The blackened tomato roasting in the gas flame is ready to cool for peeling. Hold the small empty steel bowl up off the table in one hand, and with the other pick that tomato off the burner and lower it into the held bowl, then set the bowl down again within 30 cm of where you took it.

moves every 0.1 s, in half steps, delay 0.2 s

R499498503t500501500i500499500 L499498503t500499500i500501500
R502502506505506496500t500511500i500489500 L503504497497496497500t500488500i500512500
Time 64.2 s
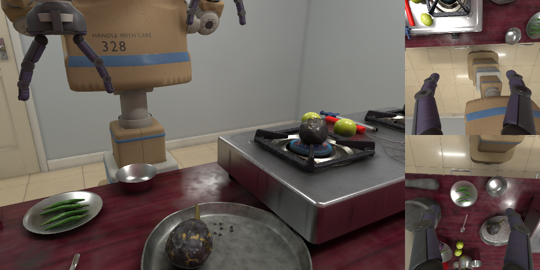C521 R437527377500600500591500542126t500426646i500574647e394449413 L510494435500600500409500458126t500575646i500426647e517427493

R506510506512516492500t500507502i500490503 L512512485494492494500
R509518508518522490500t500503499i500497499 L520524472488486489500t500489500i500511500
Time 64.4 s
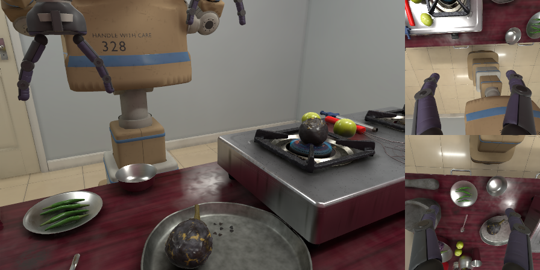C521 R437527377500600501591499541126t500427646i500573647e394449413 L510494435500600500409500458126t500573646i500427647e517427493

R510522509521526487500t500501499i500498499 L528534459484478484500t500493500i500511500
R510520511523528486500i500499498 L533540453482474483500t500494500i500511500
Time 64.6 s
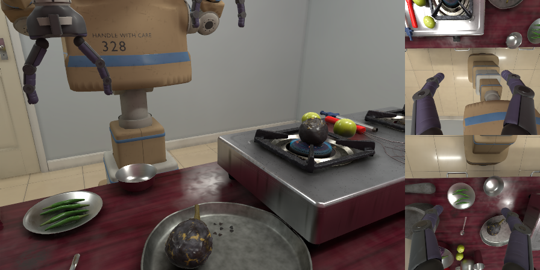C521 R438528378504600506594494534115t500433647i500565648e393450411 L512496433503600497411502455109t500563646i500437647e518428492

R510520509523530486500t500503500i500498499 L534540451479474482500t500495500i500511500
R510520511521528487500t500507502i500489502 L535540452479474482500t500494500i500504500
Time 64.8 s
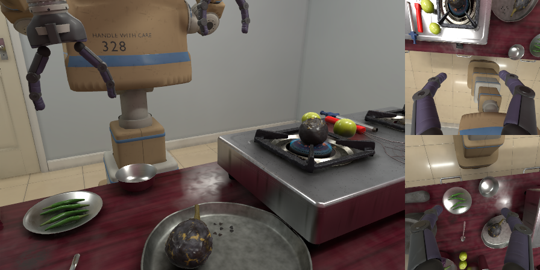C521 R440531379510599514596487524114t500434646i500564647e392454409 L515501427510599492416504446099t500559647i500443647e520430490

R511522513523528486500t500516502i500476502 L536542452480474479500t500493500i500504500
R510522511523528486500t500503500i500494501 L534540451480474479500t500502500i500504500
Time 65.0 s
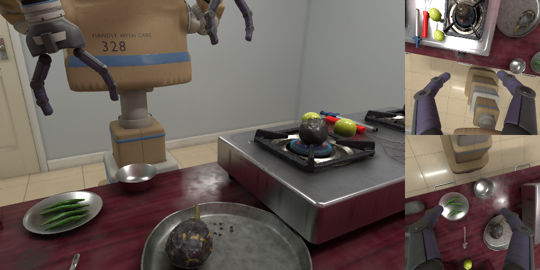C521 R441534380517596520597481511111t500435646i500563647e390457406 L519505421518597486422505438090t500556646i500449647e521432487

R510522511523528486500t500495498i500509498 L533542449478474480500t500494500i500518499
R510522511520528485500i500515498 L534540451479474482500t500498500i500501500
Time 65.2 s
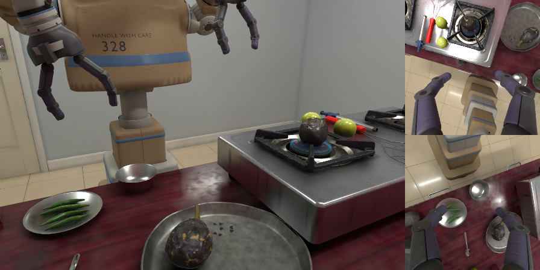C521 R443536381524593526597475499087t500445648i500549649e387461404 L524510416527595482429506430084t500551647i500451647e520435483

R510522511522528484500 L536542450479474482500t500496500
R511522513523528486500 L536542450480474479500i500492500
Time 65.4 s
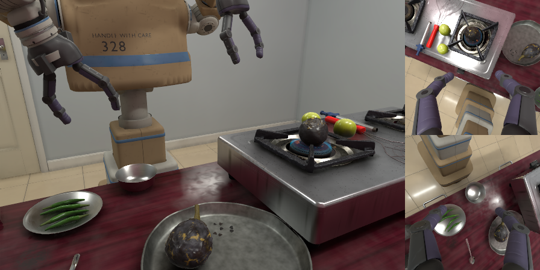C521 R444539382532590531595471487101t500439647i500557648e383466401 L527515410535591478436506423075t500551647i500459647e519439478

R511522513523528486500 L535540452481476481500
R511522513523528486500 L528532463484480484500
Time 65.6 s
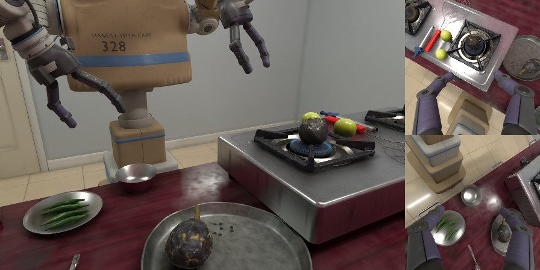C521 R445541383540585534591467474108t500437646i500562647e378472399 L532520404543587475445504417078t500549647i500455647e516443473

R511522513523528486500 L520520477488486489500
R511520513521528487500 L511508490494494494500
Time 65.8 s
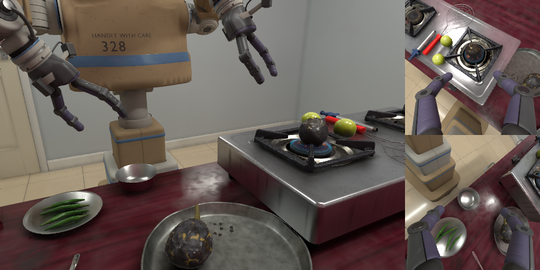C521 R447544384548579537586466461109t500437646i500563647e374477398 L535524398551582475453502412080t500549647i500453647e513449468

R511520515520528485500 L506502498497498497500
R511522515522528484500
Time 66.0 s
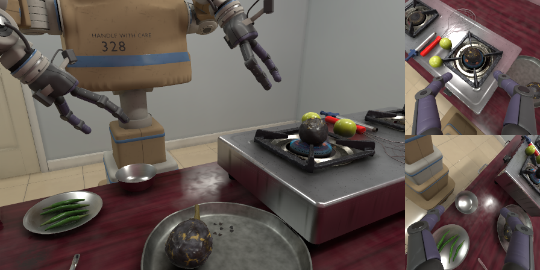C521 R448547385556574538579466450109t500437646i500563647e369484397 L537526396555580474457501410080t500549647i500452647e510453465

R511522513523528486500
R513522513521528487500
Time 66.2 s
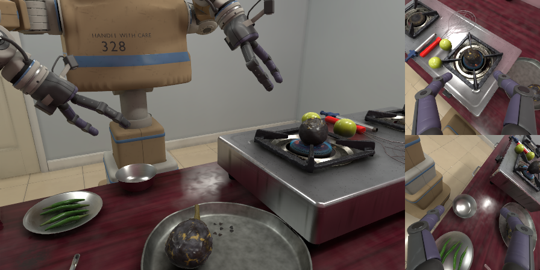C521 R450549386564567537571466439109t500437646i500563647e364490398 L537526396556579474457500410080t500549647i500452647e510454465

R513522513522528484500
R513522513522528484500e468548517
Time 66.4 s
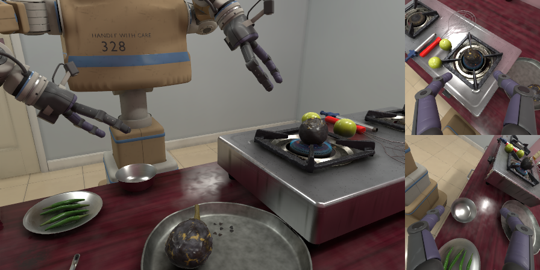C521 R451552387571561535563468429109t500437646i500563647e359496399 L537526395556579474457500410080t500549647i500452647e510454465

R511522513521528487500e469546521
R511524515523530486500e472554524
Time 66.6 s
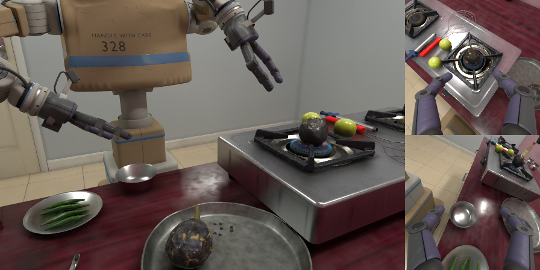C521 R453554388578554532553472420109t500437646i500563647e355503401 L537526396556579474457500410080t500549647i500452647e510454465

R513522514523528486500
R513522513520528485500
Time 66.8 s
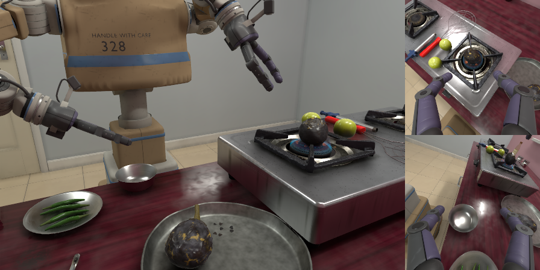C521 R454557389583548528543476413109t500437646i500563647e352507403 L537526396556579474457500410080t500549647i500452647e510454465

R513522514522530484500
R511522515523530486500
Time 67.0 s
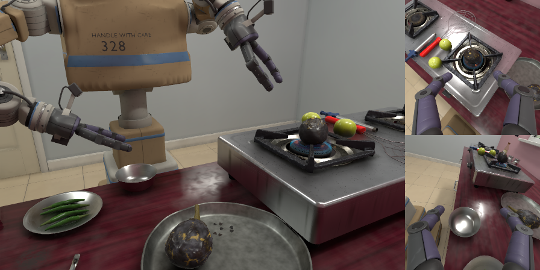C521 R456559390588541523532482407109t500437646i500563647e349513406 L537526396556579474457500410080t500549647i500452647e510454465

R510524511521528487500
R510528509517524488500
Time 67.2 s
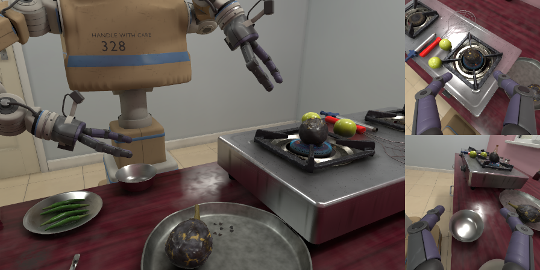C521 R457562391593534516520489403109t500437646i500563647e346519409 L537526396556579474457500410080t500549647i500452647e510454465

R508534512512516492500
R507534508507508496500
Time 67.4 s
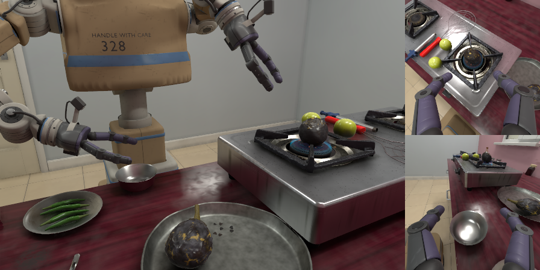C521 R458565392595529509510496401109t500437646i500563647e345523412 L537526396556579474457500410080t500549647i500452647e510454465

R504530505
R501518504
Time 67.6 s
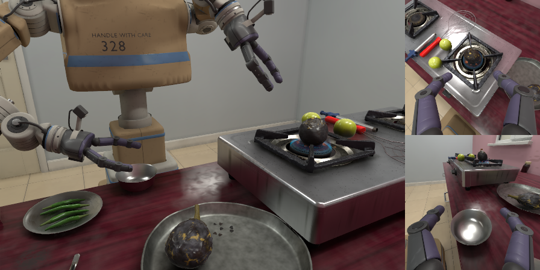C521 R459569393596527505506500400109t500437646i500563647e345528415 L537526396556579474457500410080t500549647i500452647e510454465

R501506504
hold
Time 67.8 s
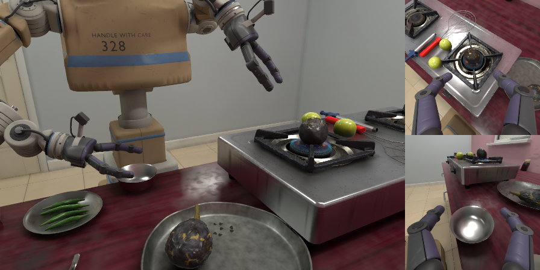C521 R459572393596526505505501400109t500437646i500563647e346530416 L537526396556579474457500410080t500549647i500452647e510454465

hold
hold
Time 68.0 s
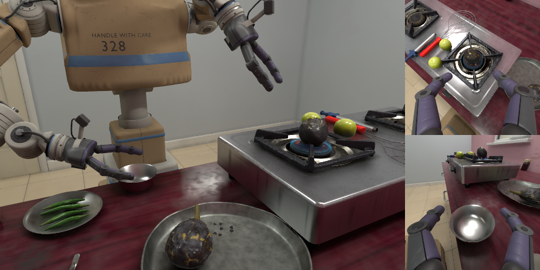C521 R459573393596526505505501400109t500437646i500563647e346530416 L537526396556579474457500410080t500549647i500452647e510454464

hold
hold
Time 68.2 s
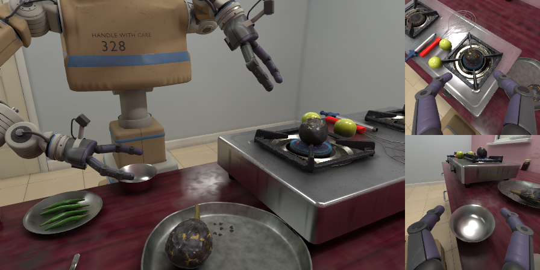C521 R459573393596526505505501400109t500437646i500563647e346531416 L537526396556579474457500410080t500549647i500452647e510454465

R501494504 L501496508
hold
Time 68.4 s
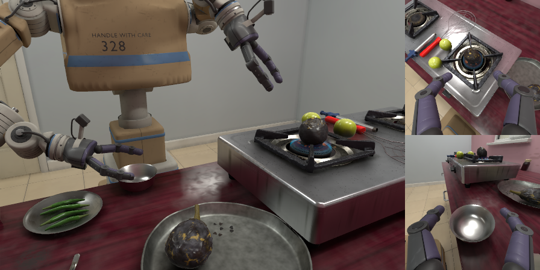C521 R459573393596526505505501400109t500437646i500563647e346530416 L537526396556579474457500410080t500549647i500452647e510454465

L502496506
hold
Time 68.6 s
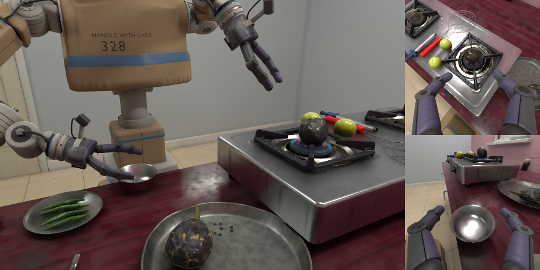C521 R459572393596526505505501400109t500437646i500563647e346530416 L537526396556579474457500410080t500549647i500452647e510454465

hold
R501508502
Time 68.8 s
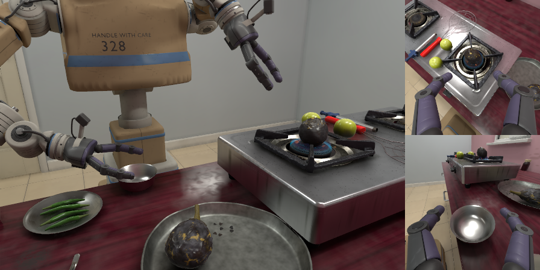C521 R459572393596526505505501400109t500437646i500563647e346530416 L538526396556579474457500410080t500549647i500452647e510454465

R501520502
R501528502
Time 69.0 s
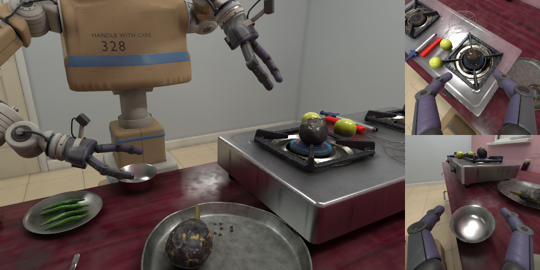C521 R459573393596526505505500400109t500437646i500563647e346530416 L538526396556579474457500410080t500549647i500452647e510454465

R501528502497502499500
R500528500
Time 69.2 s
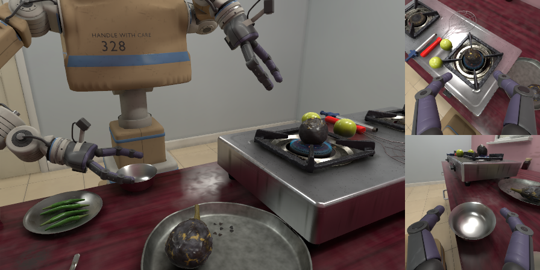C521 R459576393596526505505501400109t500437646i500563647e347531417 L538526396556579474457500410080t500549647i500452647e510454465

R501522502
R501510502
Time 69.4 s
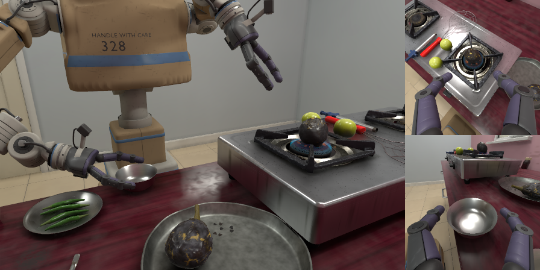C521 R459579393597526504504500400109t500437646i500563647e348533418 L538526396556579474457500410080t500549647i500452647e510454465

R501500502
hold
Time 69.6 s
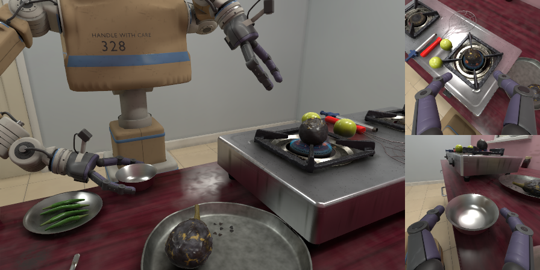C521 R459582393597525504504500400109t500437646i500563647e349534418 L537526396556579474457500410080t500549647i500452647e510454465

hold
Rt500507500i500495500
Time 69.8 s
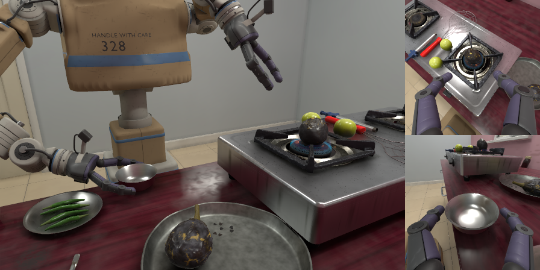C521 R459582393597525504504500400109t500437646i500563647e349535418 L538526396556579474457500410080t500549647i500452647e510454465

hold
Ri500495500
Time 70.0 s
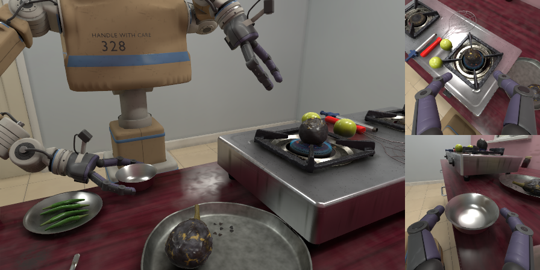C521 R459582393597526504504500400109t500437646i500563647e349535418 L538526396556579474457500410080t500549647i500452647e510454465

Ri500495500
Ri500495500
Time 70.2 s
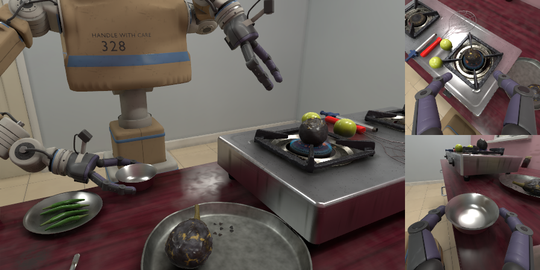C521 R459582393597526504504500400099t500443646i500559647e349535418 L538526396556579474457500410080t500549647i500452647e510454465

Rt500501500i500495500
Rt500502500i500495500
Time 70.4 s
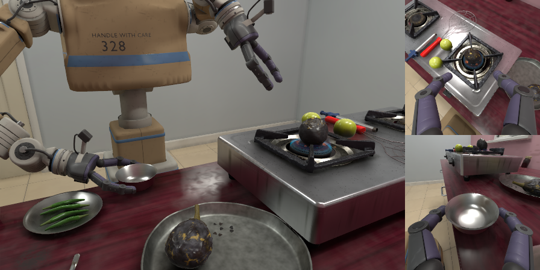C521 R459582393597526504504500400096t500444646i500556647e349535418 L537526396556579474457500410080t500549647i500452647e510454465

Rt500503500i500495500
Rt500504500i500495500
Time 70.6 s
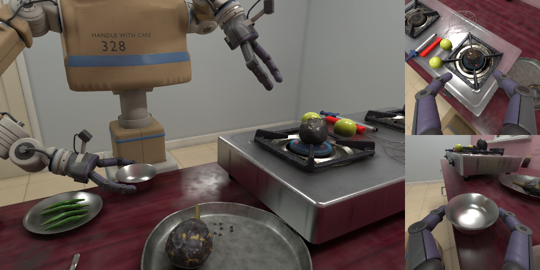C521 R459582393597526504504500400092t500444646i500553647e349535418 L537526396556579474457500410080t500549647i500452647e510454465

Rt500504500i500495500
Rt500503500i500495500
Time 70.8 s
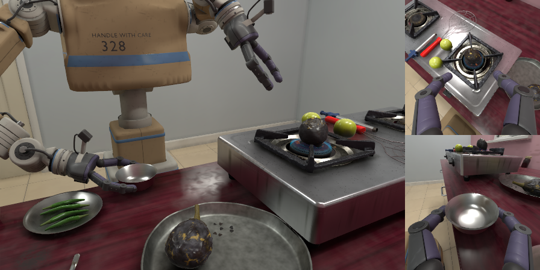C521 R459582393597526504504500400087t500446646i500550647e349535418 L537526396556579474457500410080t500549647i500452647e510454465

Rt500499500i500499500
Rt500505501i500490500
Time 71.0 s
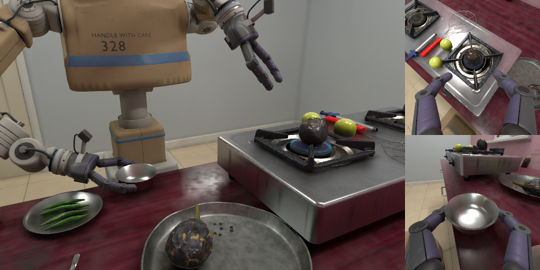C521 R459582393597526504504500400084t500448646i500548646e349535418 L538526396556579474457500410080t500549647i500452647e510454465

Rt500513501i500480499
Rt500519500i500473497
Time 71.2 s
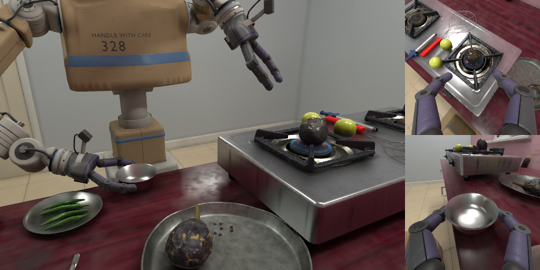C521 R459582393597526504504500400084t500448646i500548646e349535418 L538526396556579474457500410080t500549647i500452647e510454465

hold
R503490501t500520498i500472496 L503500503
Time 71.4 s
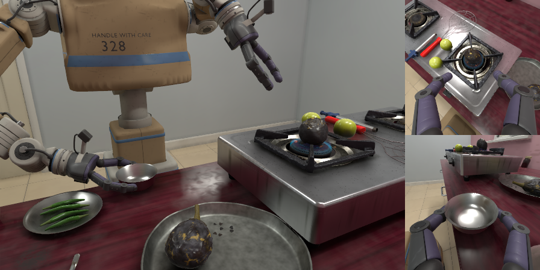C521 R459582393597526504504500400080t500449646i500546647e349535418 L537526396556579474457500410080t500549647i500452647e510454465

R505476503 L509504501
R513456502500498500500e501480483 L518512496
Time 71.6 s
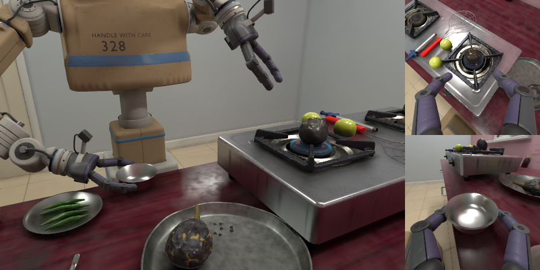C521 R459582393597526504504500400080t500450647i500546647e349535418 L538526396556579474457500410080t500549647i500452647e510454465

R528434501 L530520490e516534486
R544424500500498500500 L541528484e522544484
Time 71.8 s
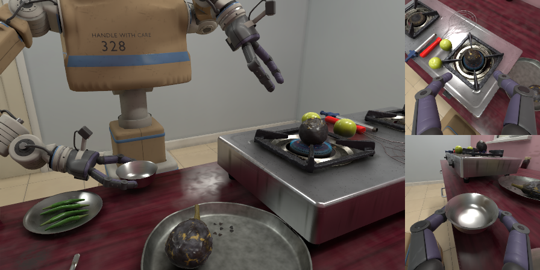C521 R460579393597526504504500400079t500450646i500546647e349534418 L539527396556579474457500410080t500549647i500452647e510454465

R561426498501496502500 L549536481e521552482
R577434497 L550538479e518556483
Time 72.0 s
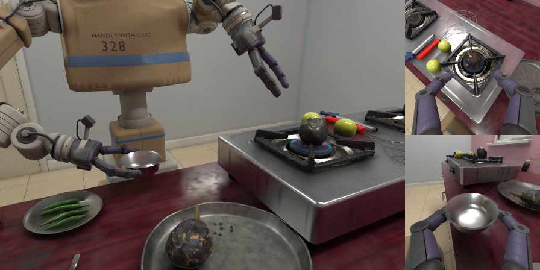C521 R464571392597526504505500400079t500450646i500546647e349531415 L542530394556579474457500410080t500549647i500452647e512457463

R585450496500498500500 L546536480e514558485
R582462498500498500500 L539528485e509554489
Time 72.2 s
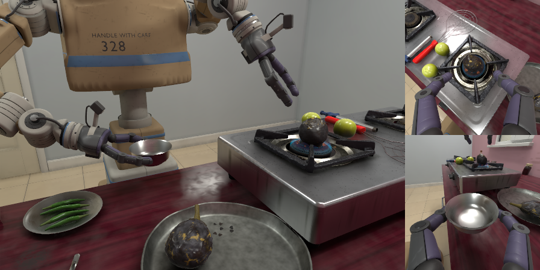C521 R471564392596526506506500400079t500450646i500546647e352529412 L548534391555579474457500410080t500549647i500452647e515462462

R571468499 L530522490497502499500e507548489
R555476500500498500500 L523516494
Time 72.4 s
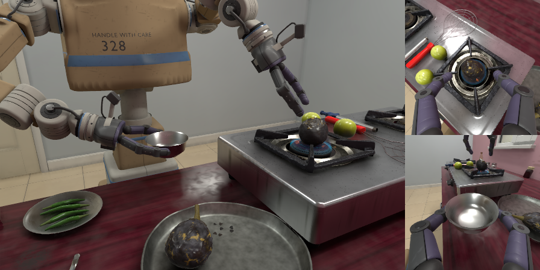C521 R481559391596526507507500400079t500450646i500546647e360528410 L553538389555579474457500410080t500549647i500452647e516468460

R536482500 L515510499
R520488502 L507504502
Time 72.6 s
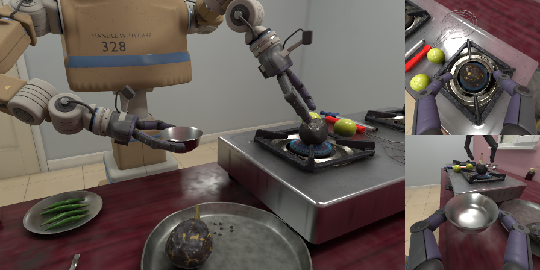C521 R488556391596526508508500400079t500450646i500546647e367527408 L556541387555579473457500410080t500549647i500452647e517473459

L501500504500500500500
hold
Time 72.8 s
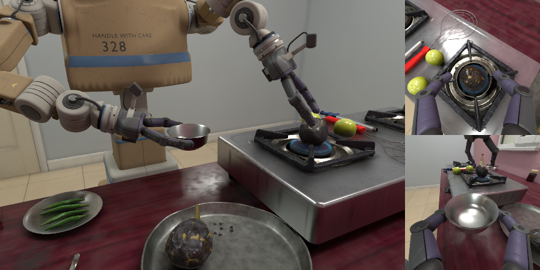C521 R491555391596526508508500400079t500450646i500546647e371527407 L557542386555579473457500410080t500549647i500452647e518475458

hold
L500496506
